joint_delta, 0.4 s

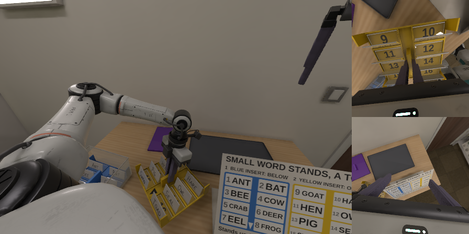R joints 130 -8 -91 38 -75 98 -140, 562 36 521, 40 6 -91, 14 -99 0, 128. L joints 104 70 -116 117 -84 86 36, 331 342 113, -22 3 -98, -14 -99 0, 12. Torso joints 396. Base. Camera 130 68 590, 57 65 -50, 75 -66 0

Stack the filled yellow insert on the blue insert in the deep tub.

R500501500502500500501500 L582615560560553631525488 B500500500
